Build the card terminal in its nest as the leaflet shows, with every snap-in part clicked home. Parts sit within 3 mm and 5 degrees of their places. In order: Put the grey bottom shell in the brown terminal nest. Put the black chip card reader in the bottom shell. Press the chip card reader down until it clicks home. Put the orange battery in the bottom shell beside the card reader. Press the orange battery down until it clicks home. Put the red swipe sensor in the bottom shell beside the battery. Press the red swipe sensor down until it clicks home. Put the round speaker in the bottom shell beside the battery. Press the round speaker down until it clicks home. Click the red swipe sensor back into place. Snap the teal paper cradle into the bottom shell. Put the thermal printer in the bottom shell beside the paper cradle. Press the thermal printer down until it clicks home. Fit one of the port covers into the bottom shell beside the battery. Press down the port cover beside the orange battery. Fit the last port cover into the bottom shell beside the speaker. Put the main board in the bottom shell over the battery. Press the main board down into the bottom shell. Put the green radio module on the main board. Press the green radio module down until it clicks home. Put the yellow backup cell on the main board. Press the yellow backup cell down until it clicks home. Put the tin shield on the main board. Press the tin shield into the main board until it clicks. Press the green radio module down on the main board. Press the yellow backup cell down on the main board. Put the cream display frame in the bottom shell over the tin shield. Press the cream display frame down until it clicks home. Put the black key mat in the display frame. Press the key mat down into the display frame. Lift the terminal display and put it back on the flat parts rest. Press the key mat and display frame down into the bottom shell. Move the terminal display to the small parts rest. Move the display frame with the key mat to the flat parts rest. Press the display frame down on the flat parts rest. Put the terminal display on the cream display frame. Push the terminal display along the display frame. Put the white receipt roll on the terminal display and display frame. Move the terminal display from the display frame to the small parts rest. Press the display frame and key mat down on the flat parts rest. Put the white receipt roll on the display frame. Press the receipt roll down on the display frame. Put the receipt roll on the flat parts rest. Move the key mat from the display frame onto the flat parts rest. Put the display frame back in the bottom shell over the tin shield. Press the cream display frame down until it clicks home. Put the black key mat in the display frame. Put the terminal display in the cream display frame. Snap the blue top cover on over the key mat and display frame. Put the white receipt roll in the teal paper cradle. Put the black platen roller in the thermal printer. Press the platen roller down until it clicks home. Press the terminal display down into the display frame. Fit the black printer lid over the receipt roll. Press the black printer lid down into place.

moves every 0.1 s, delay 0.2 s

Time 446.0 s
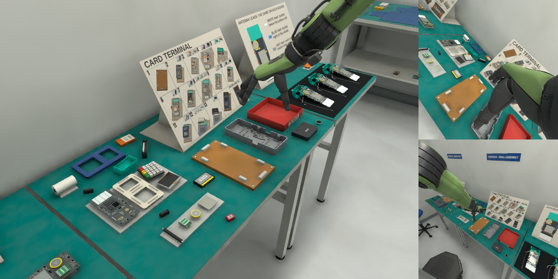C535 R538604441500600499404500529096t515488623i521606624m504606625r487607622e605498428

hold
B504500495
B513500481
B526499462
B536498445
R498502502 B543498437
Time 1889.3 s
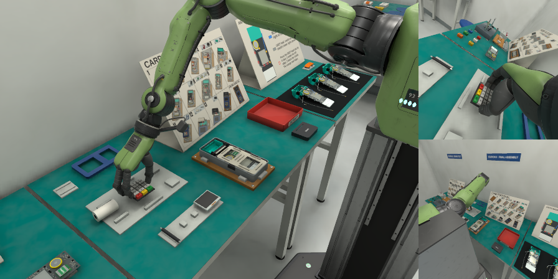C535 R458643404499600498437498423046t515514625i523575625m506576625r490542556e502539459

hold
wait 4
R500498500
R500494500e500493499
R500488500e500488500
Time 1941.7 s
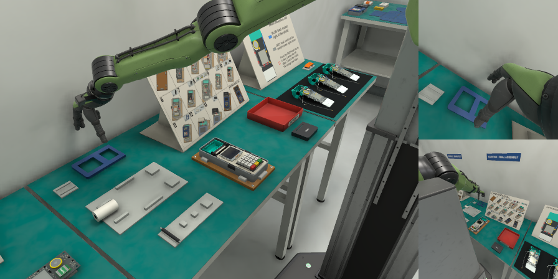C535 R417628440499600498421500561096t515490624i524603625m507603625r490540566e506551431

R499523500e500523500
R499522500e500523501
R499516500e501522502
R500508500
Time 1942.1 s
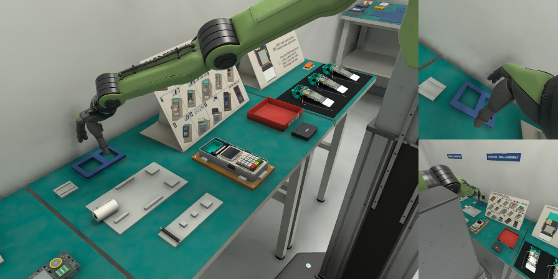C535 R417638439499600498421500561096t515490624i524603625m507603625r490540566e506561431

R500501500
hold
hold
hold
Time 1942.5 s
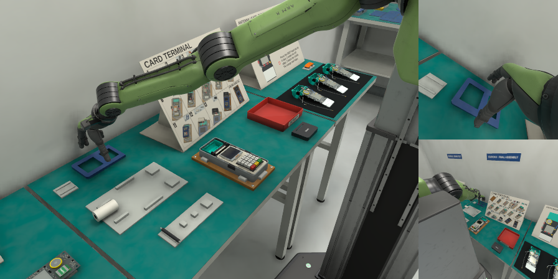C535 R417643439499600499421500561096t515490624i524603625m507603625r490540566e507567432

hold
hold
hold
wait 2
R501501501
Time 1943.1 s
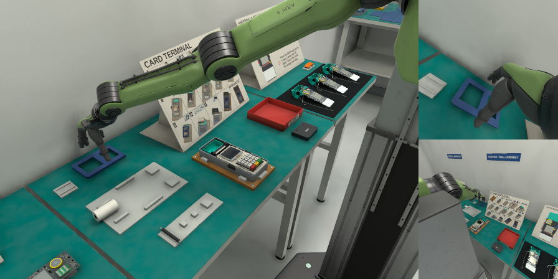C535 R417643439499600499421500561096t515490624i524603625m507603625r490540566e507567432

R501502503
hold
hold
hold
hold
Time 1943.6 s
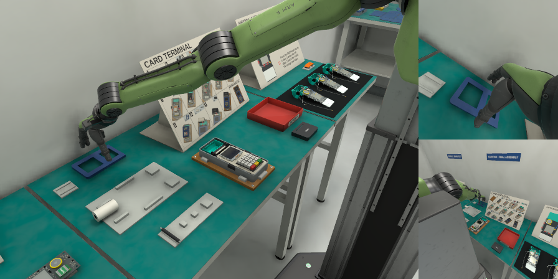C535 R417643440499600499421500561096t515490624i524603625m507603625r490540566e507567432

R500500500
R500501500
R500502500
hold
R500503500
R500503500
R500504500
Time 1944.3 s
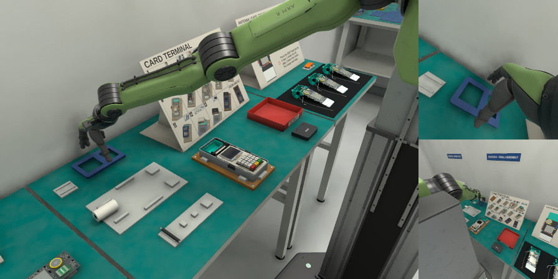C535 R417644440499600499421500561096t515490624i524603625m507603625r490540566e507568432

R500503499
R500504500e499504499
R500505500
R501506500
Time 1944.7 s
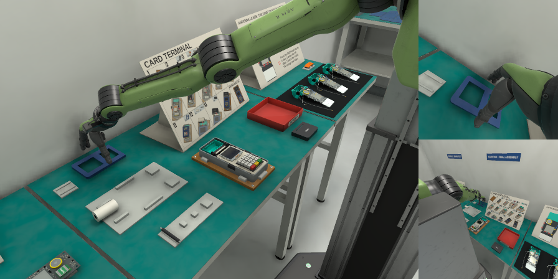C535 R417645440499600499421500561096t515490624i524603625m507603625r490540566e507569432

R500505500e500504500
R500505500
R500505500e499505499
R500504500
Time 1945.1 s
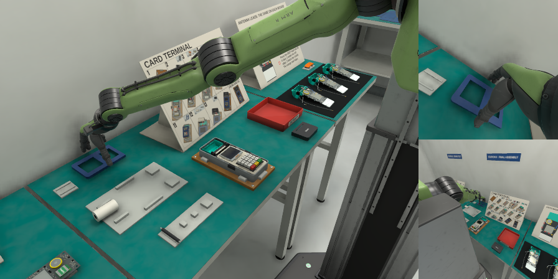C535 R417648440499600499421500561096t515490624i524603625m507603625r490540566e507571432

R500505500e500506500
R500504500
R501505500e500505500
R500503499
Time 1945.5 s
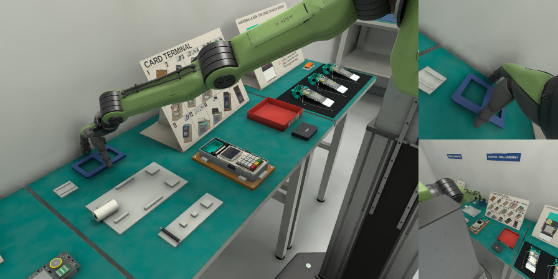C535 R417650440499600499421500561096t515490624i524603625m507603625r490540566e506573432

R500503499e500504500
R500502500
R500502500
R500501500
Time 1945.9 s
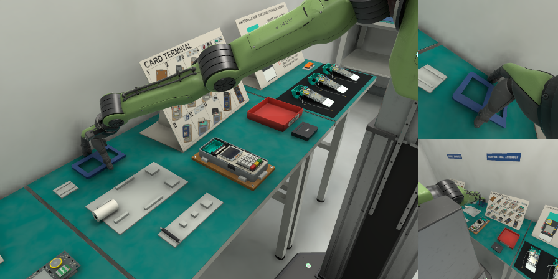C535 R417651440499600499421500561096t515490624i524603625m507603625r490540566e507574432

hold
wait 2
Rm499500500
hold
hold
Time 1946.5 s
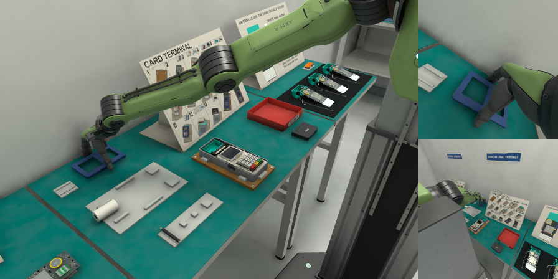C535 R417652440499600499421500561096t515490624i524603625m507604625r490540566e507575432

hold
Rt500506500i500497500m500495500
Ri500489500m500489500
Rt500506500
Rt500506500i500497499m500494500
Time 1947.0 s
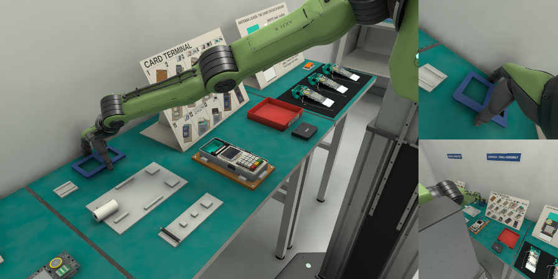C535 R417652440499600499421500561091t515494624i524600626m506602625r490540566e507575432

Rt500505501i500501500m500499500
Rt500511501i499496501m500497500r500500498
Rt500517501i499491501m500493500r500500497
Rt500517501i499490501m500492500r500500497
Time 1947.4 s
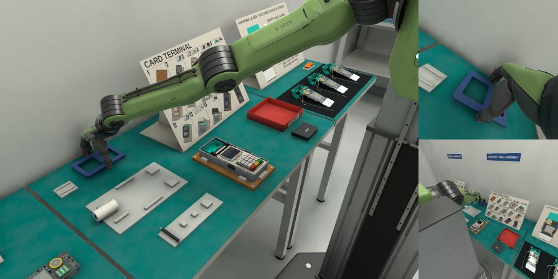C535 R417652440499600499421500561081t515499624i524595625m506595625r490540566e507575432

Rt501518500i500488501m500490500r500500497
Rr500500497
Rm500490500r500500497
Ri499489501r500501497
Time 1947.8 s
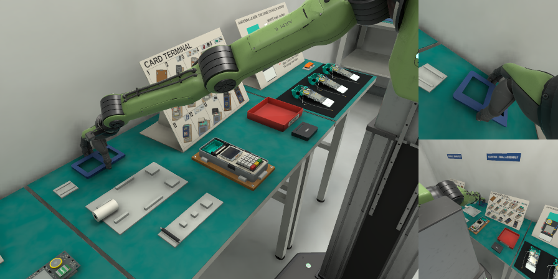C535 R417652440499600499421500561079t515501624i524594625m506595625r490540562e507575432

hold
Rt501517501i499490501m500491500r500501498
hold
Rt501516501m500492500r500501498
Rt501518501i499489501m500491500
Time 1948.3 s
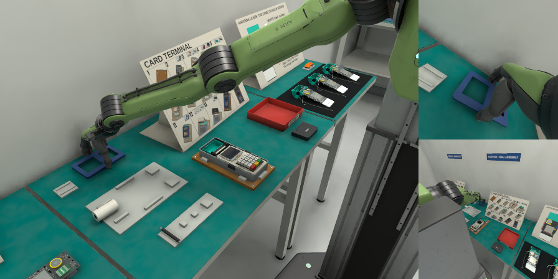C535 R417652440499600499421500561079t515500624i524594626m506594625r490541558e507575432

hold
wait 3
R500496499
R500489499e499489499
R500482500e498479498
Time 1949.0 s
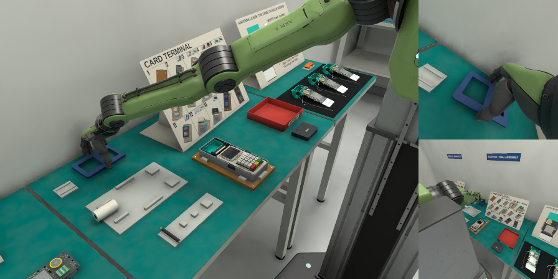C535 R417652440499600499421500561078t515500625i524594626m506594625r490542556e507575432

R500480501e499477499
R501487500t502519500r500501500
hold
hold
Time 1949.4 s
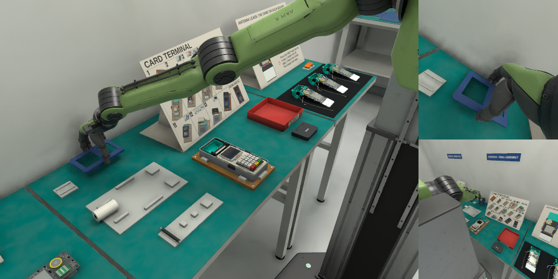C535 R417646440499600499421500561078t515500625i524593626m506593625r490542556e506569432

hold
hold
hold
hold
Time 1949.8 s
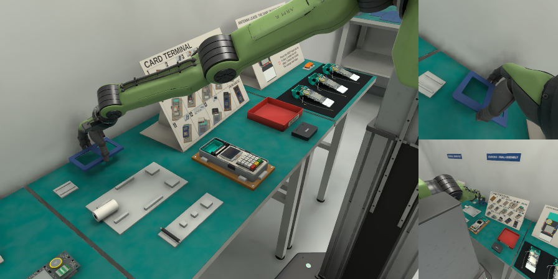C535 R417645440499600499421500562078t516500625i524593626m506594625r490543556e507569432

hold
hold
R501499500
hold
R501498500
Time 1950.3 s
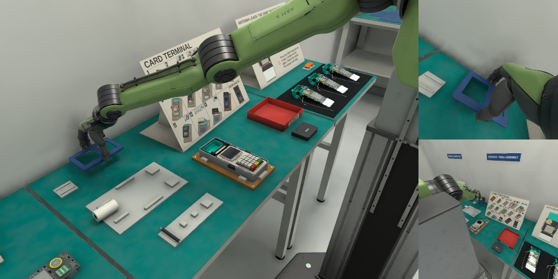C535 R417645440499600499421500562078t516500624i524593626m506593625r490543556e507569432

R500495500e499494499
R499487500t500518500e499486499
R500479499e499480500
R501473500e501478501
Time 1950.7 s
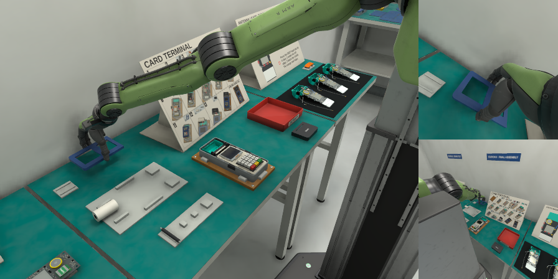C535 R417643440499600499421500561078t516500624i524593626m506593625r490543556e507567432

R502470500e501477502
R501472500e500477501
R501475500e500477500
R501476500e499476499
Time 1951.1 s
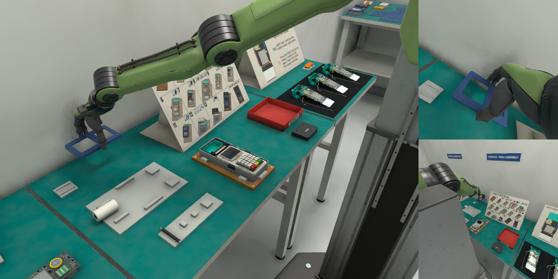C535 R417632440499600500421500562078t516500624i524593626m506593625r490543556e507558432

R501476500e499476499
R501475500e499476500
R501476500t500517501i500490501m499492500e500477499
R501481500e499476498
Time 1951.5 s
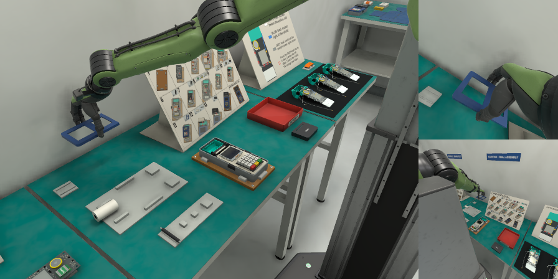C535 R417622440499600500421500562078t516500624i524593626m506593625r490543556e507548432

R502488500e499481497
Rt500519500
hold
hold
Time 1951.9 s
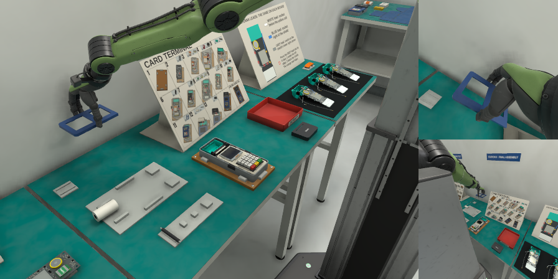C535 R417615440499600499421500561078t515500624i524593626m506593625r490543556e506539432

hold
hold
hold
R500499500
R500499500501499500500
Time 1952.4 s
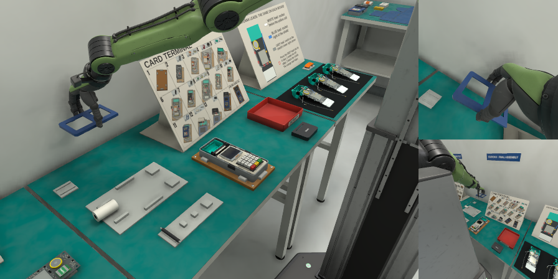C535 R417615440499600499421500561078t515500624i524593626m506593625r490543556e507539432

R500499501502498501500
R500498501503497501500
R501498501504497502500
R503496500505495503500
R506497500506493503500
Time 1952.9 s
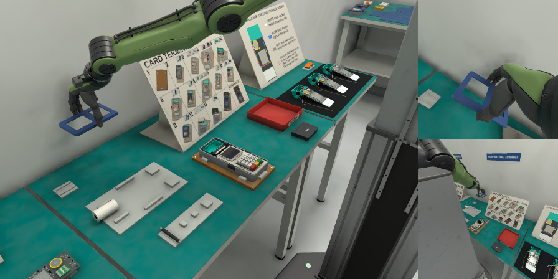C535 R417615441498600501420498559078t515500624i524593626m506593625r490543556e508541433

R507495499506490503500
R510497497506489503500
R512498496506489503500
R513499496505488503500
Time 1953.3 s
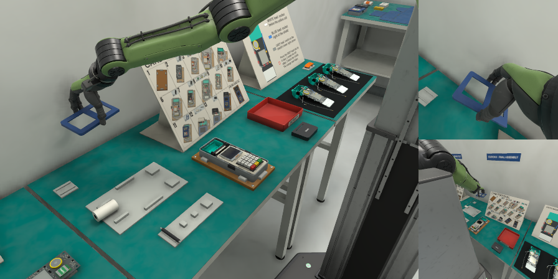C535 R419614441493599509415489551078t515500624i524593626m506593625r490543556e514548442

R514500496505488502500
R515501495505488501500
R516501494505488501500
R517502494504487501500
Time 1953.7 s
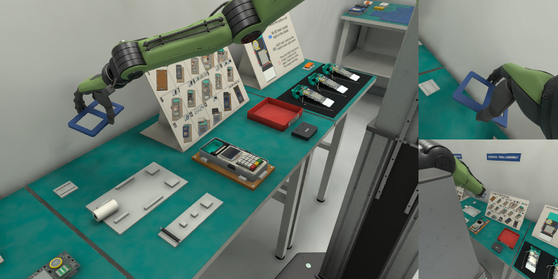C535 R425613440487598516408482535078t515500624i524593626m506593625r490543556e521552452

R518504495504487501500
R519505495503487500500
R520506494503487500500
R521507494503487499500
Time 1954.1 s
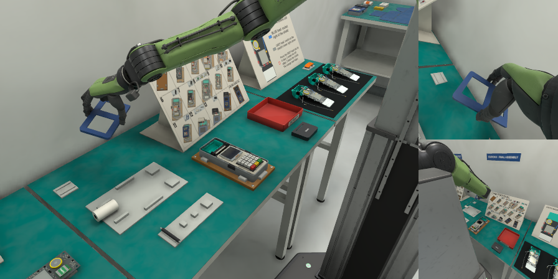C535 R432614439481596520404478516078t515500624i524593626m506593625r490543556e528553461

R523508493503487499500
R525508492502487498500
R528509493502487498500
R530509494501487498500
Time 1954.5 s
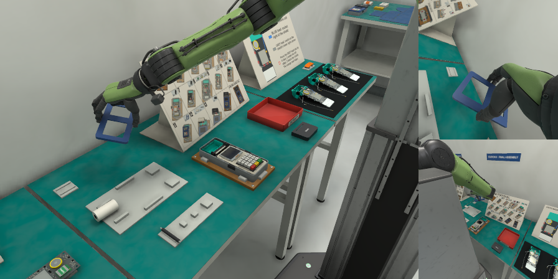C535 R441616437477595521403478497078t515500624i524593626m506593625r490543556e533552470

R531511494501487497500
R532512495501487497500
R533512495501487496500
R534511495500487496500
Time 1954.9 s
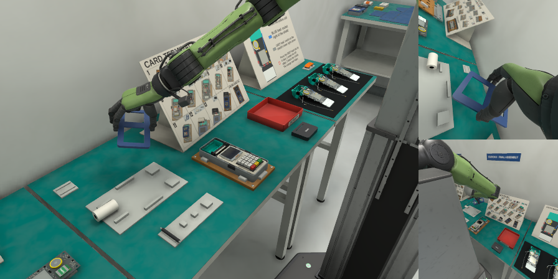C535 R453620435476595519404481478078t515500624i524593626m506593625r490543556e538548478

R535511496500487496500
R536511497500488495500
R537510498499488495500
R538510499499489495500
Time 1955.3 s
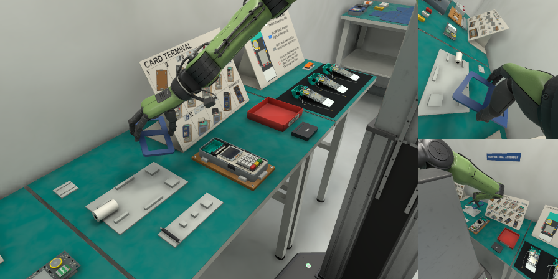C535 R467625434478596516409486460078t515500624i524593626m506593625r490543556e543545484

R539509499499489495500t501519500i499490500m501492499
R539509499499490494500
R539508500499490495500
R539508502498490495500t501517501m500492500
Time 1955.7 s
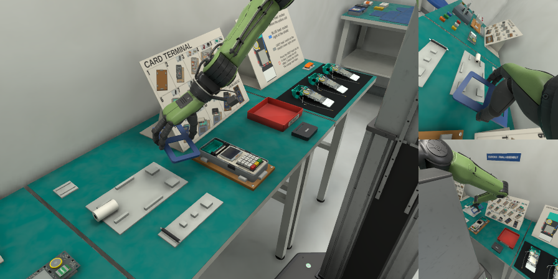C535 R482629433483598512416492446078t515500624i524593626m506593625r490543556e547541490

R538506503498490494500t501515501i499493501m500494500
R537505504498491495500t501513501i499494501
R537505504497491495500t501512501i499493501m500495500
R538505505497492495500t501516501i499490501m500493500e514491508
